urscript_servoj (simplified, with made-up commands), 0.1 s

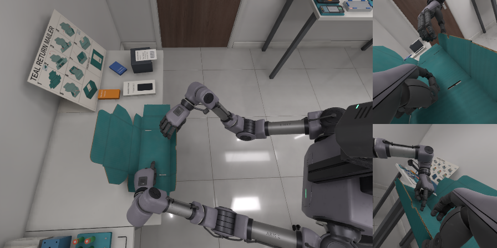R joints 50 -6 86 49 -93 -38, 658 -40 867, 17 43 -89, 38 80 46, 47, tips 15 15 124, 23 77 125, 5 77 125, -13 77 122, -34 77 109. L joints 59 3 64 46 -98 -53, 688 166 799, 7 -16 -98, -37 91 -18, 0, tips 33 -78 94, 26 -109 122, 5 -40 64, -11 -37 59, -27 -36 55. Torso joints 199. Base. Camera 528 241 1667, 9 -39 -91, -95 -30 3
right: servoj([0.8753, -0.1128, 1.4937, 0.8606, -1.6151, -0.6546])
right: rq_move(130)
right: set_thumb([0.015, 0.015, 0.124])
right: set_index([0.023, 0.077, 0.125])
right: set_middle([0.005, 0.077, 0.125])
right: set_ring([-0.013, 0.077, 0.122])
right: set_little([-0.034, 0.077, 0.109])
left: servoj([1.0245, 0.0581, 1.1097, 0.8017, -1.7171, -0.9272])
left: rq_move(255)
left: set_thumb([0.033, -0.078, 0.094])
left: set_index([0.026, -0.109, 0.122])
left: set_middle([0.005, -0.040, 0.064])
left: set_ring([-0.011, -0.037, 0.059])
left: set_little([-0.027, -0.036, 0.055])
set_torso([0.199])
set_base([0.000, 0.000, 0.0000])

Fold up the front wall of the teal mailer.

right: servoj([0.9318, -0.1296, 1.4179, 0.8183, -1.6681, -0.6571])
right: rq_move(175)
right: set_thumb([0.014, 0.024, 0.123])
right: set_index([0.024, 0.077, 0.125])
right: set_ring([-0.014, 0.077, 0.122])
right: set_little([-0.035, 0.078, 0.109])
left: servoj([1.0098, 0.0445, 1.1108, 0.7496, -1.7390, -0.9377])
left: set_thumb([0.033, -0.078, 0.095])
left: set_index([0.024, -0.088, 0.126])
